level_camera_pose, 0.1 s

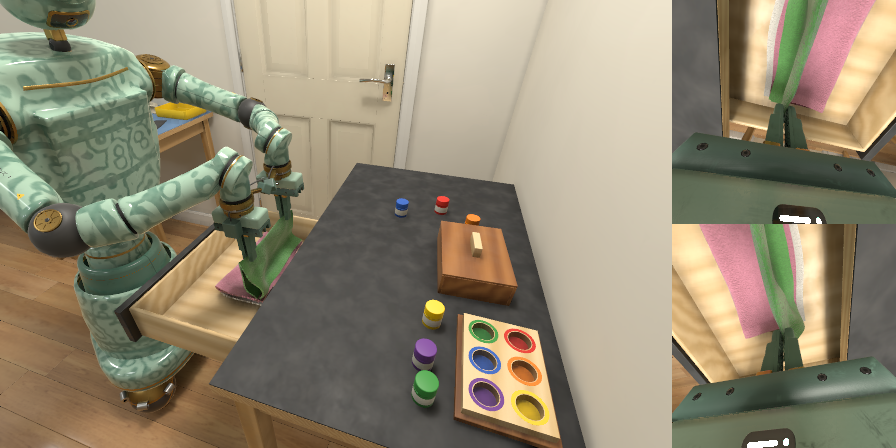R -194 483 583, 4 100 -1, 95 -5 -30, 5. L -135 484 755, 5 100 -1, -95 5 30, 4. Base. Camera 1298, 1 56 83, 100 -1 0
R451621396504600499595495470005 L466621439505600499405505530004 B500500500

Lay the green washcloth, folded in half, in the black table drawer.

R449623396506600498595494470000 L464623439508600498405508530000
